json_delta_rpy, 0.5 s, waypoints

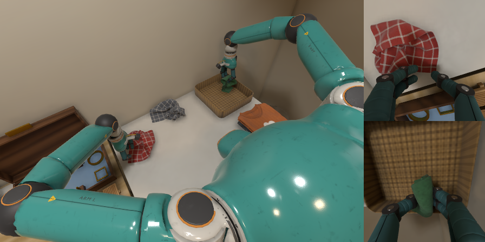R 564 -354 883, -7 -1 -100, 100 0 -7, 5, tips 0 -12 146, 12 8 148, -12 12 148. L 467 308 862, 8 -4 -100, -89 44 -9, 26, tips 0 22 145, 12 -21 147, -12 -21 147. Base. Camera 1 254 1545, 55 -27 -79, -53 -85 -8

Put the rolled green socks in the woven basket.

{"right": {"position": {"x": 12.0, "y": -1.8, "z": -31.0}, "rotation": {"roll": -0.8, "pitch": -18.7, "yaw": 0.2}, "grip": 0.00, "thumb": {"thumb_x": 0.0, "thumb_y": 13.6, "thumb_z": -5.5}, "index": {"index_x": 0.0, "index_y": -10.4, "index_z": -4.7}, "middle": {"middle_x": 0.0, "middle_y": -11.6, "middle_z": -4.5}}, "left": {"position": {"x": -0.8, "y": -0.2, "z": -0.5}, "rotation": {"roll": 0.0, "pitch": 0.1, "yaw": 0.0}, "thumb": {"thumb_x": 0.0, "thumb_y": 0.3, "thumb_z": 0.1}, "index": {"index_x": 0.0, "index_y": -0.3, "index_z": 0.1}, "middle": {"middle_x": 0.0, "middle_y": -0.3, "middle_z": 0.1}}, "base": {"forward": -0.1, "left": 0.0, "turn_left": 0.0}}
